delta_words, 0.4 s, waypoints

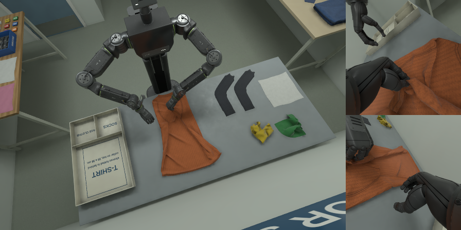R -239 1056 377, 0 100 0, 74 0 -67, 35, tips 13 15 105, 17 63 105, 3 63 105, -11 63 102, -23 65 91. L -93 1120 491, 4 100 3, 80 -5 60, 0, tips 11 -33 104, 19 -42 105, 3 -40 105, -11 -39 103, -24 -40 92. Base. Camera 1187, -6 93 35, 100 7 0

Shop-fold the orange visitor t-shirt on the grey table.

R right 0 open 1t500500500i500500500r500500500l499500500 L left 37 down 14 away 8 tipaway 4 ccw 3 tipright 5t508458471i495526485m502513492r500499500l500500500 B500500500
